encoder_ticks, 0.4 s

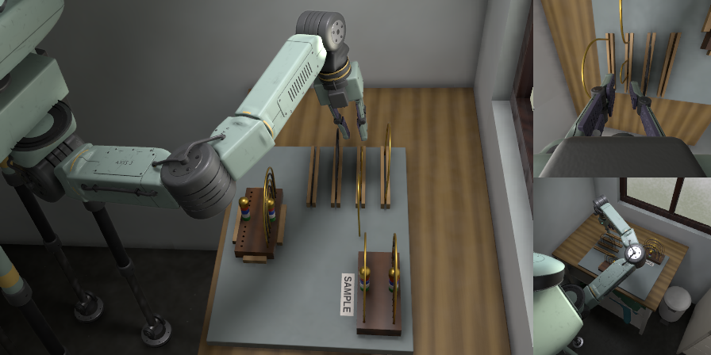R joints 8 106 -82 91 -86 92 -25, 689 355 170, 22 7 -97, -92 -33 -23, 24. Torso joints 555. Base. Camera 1046 -574 1126, -36 57 -74, 90 43 -10
2142,3257,1116,3088,1071,3096,1760,24,555,0,0,2048

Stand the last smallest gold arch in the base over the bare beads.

2140,3234,1091,3092,1044,3067,1762,24,555,0,0,2048
